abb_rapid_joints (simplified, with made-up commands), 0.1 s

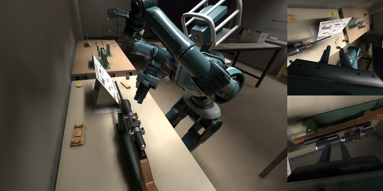R joints 104 -1 -82 89 -103 85 -91, 449 141 268, 45 21 -87, -9 98 19, 30. L joints 116 26 -73 76 -56 79 34, 475 -5 476, 12 -70 -71, -51 -65 56, 30. Torso joints 333. Base. Camera 622 625 629, -31 -77 -55, -94 33 7
T_ROB_R: MoveAbsJ [104.2,-1.4,-82.4,89.3,-103.3,85.2,-90.5], v10, fine, tool0;
T_ROB_R: g_MoveTo 30.0;
T_ROB_L: MoveAbsJ [116.2,25.8,-73.4,75.9,-55.7,79.0,33.9], v10, fine, tool0;
T_ROB_L: g_MoveTo 29.6;
Set_torso [332.8];
Set_base [0.0,0.0,0.0];

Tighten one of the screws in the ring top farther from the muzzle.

T_ROB_R: MoveAbsJ [102.8,3.2,-80.8,93.6,-102.7,85.2,-82.3], v200, fine, tool0;
Set_base [0.0,-0.2,0.0];
